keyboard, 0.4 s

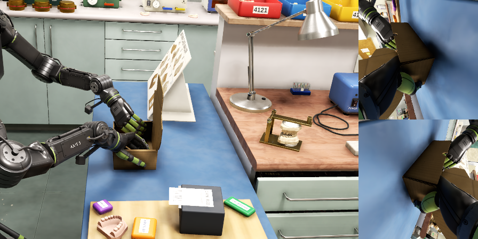R -64 755 1246, 77 63 -1, -9 13 99, 5, tips 12 35 123, 21 56 124, 3 54 125, -12 53 121, -28 55 109. L -89 754 1450, 75 65 13, -12 -6 99, 4, tips 9 -35 122, 21 -54 123, 4 -54 124, -13 -53 121, -27 -57 109. Base. Camera 778, 3 43 90, 100 -8 0

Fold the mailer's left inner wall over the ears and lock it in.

R> x5 L> f1 i3 x4
